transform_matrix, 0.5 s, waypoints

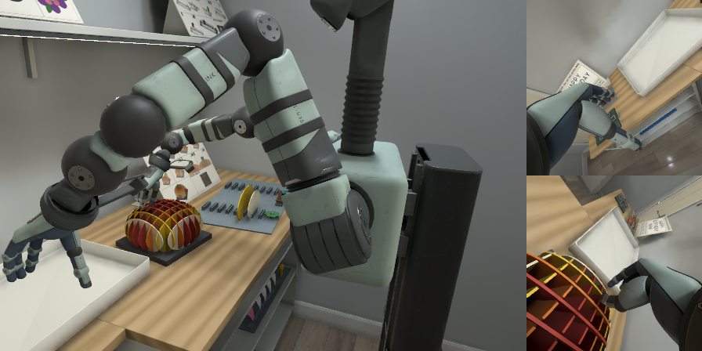R 646 -202 155, 15 -4 -99, 26 97 0, 8, tips 12 23 104, 13 52 105, 6 37 60, -8 34 55. L 439 350 298, 0 0 -100, -100 0 0, 81, tips 13 10 103, 18 -89 104, 3 -89 105, -11 -90 102. Base. Camera 49 712 607, 24 -92 -31, -96 -27 4
right matrix: -0.954 0.259 0.151 0.646 0.256 0.966 -0.038 -0.202 -0.156 0.002 -0.988 0.155; gripper: 0.008; thumb: 0.012 0.023 0.104; index: 0.013 0.052 0.105; middle: 0.006 0.037 0.060; ring: -0.008 0.034 0.055
left matrix: 0.000 -1.000 -0.002 0.439 -1.000 0.000 0.000 0.350 0.000 0.002 -1.000 0.298; gripper: 0.081; thumb: 0.013 0.010 0.103; index: 0.018 -0.089 0.104; middle: 0.003 -0.089 0.105; ring: -0.011 -0.090 0.102
base: 0.000 0.000 0.000

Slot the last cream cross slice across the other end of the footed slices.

right matrix: -0.908 0.393 0.143 0.596 0.388 0.920 -0.060 -0.278 -0.155 0.001 -0.988 0.181; gripper: 0.005; thumb: 0.012 0.026 0.105; middle: 0.006 0.037 0.061
left matrix: 0.000 -1.000 -0.001 0.439 -1.000 0.000 -0.001 0.350 0.001 0.001 -1.000 0.298
base: 0.000 0.001 0.000
